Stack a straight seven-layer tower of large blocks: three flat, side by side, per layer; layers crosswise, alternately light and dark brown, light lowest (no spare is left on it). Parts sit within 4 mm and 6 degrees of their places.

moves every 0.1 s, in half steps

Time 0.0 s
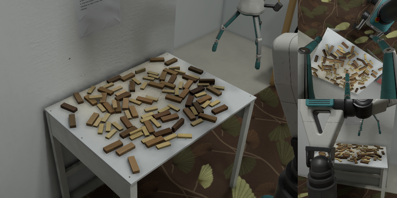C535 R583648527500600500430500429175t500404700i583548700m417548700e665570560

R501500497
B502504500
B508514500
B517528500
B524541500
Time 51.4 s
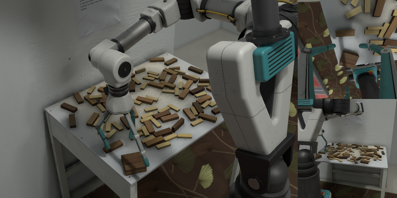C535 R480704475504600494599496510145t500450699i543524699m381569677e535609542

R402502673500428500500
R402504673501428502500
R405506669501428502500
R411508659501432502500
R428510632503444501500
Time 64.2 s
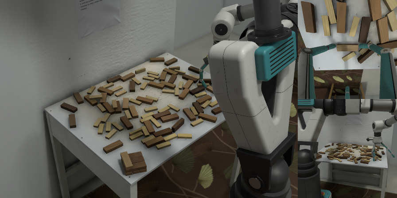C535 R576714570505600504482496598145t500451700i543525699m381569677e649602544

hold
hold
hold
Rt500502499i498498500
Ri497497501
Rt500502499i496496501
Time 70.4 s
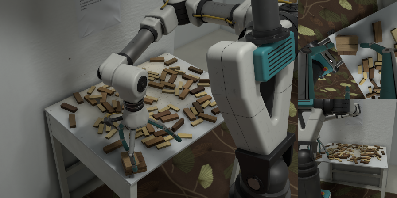C535 R495707463507600502522497598154t500443700i548527698m381569677e530612537

Rt500507500i496498501
Rt500507500i494497501
Rt500504500
hold
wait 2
R501476502502502499500
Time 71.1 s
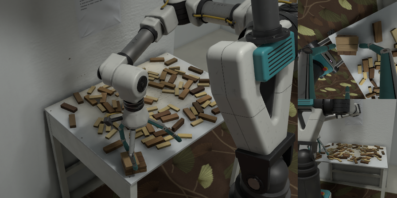C535 R495707463507600502522497598145t500451700i543525700m381569677e530612537

R505452509502506499500
R514446534500524500500
R525458564500544500500
R537478607500570500500
R546490636500590500500
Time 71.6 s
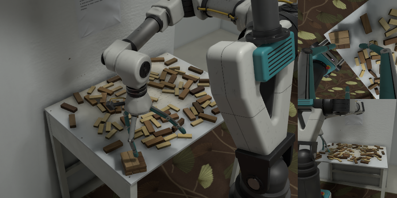C535 R498699471507600501540497591145t500451700i543525700m381569677e538608545

R552496656500602500500e664488586
R554500664500608500500e674488575
R551500668502610499500
R548500670502610499500
R544500671502610499500
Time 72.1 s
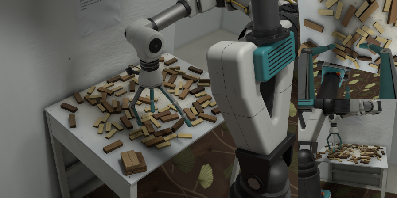C535 R507699503505600496591497542145t500451700i543525700m381569677e571606559

R543502672500610500500
R542506675500610500500e636496509
R541512678502610499500e619496502
R540518680502610499500e600500496
R539522683502610499500e585504493
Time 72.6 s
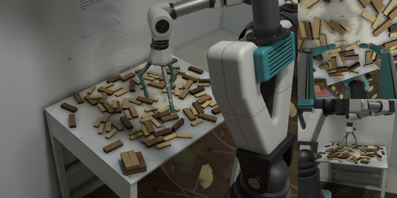C535 R515700538501600493595496468145t500451700i543525700m381569677e598605562

R538526681502608499500e566508492
R538524672502602499500e548510492
R531522642502582499500e529510496
R524516603503560501500e517508498
R514510560503536501500
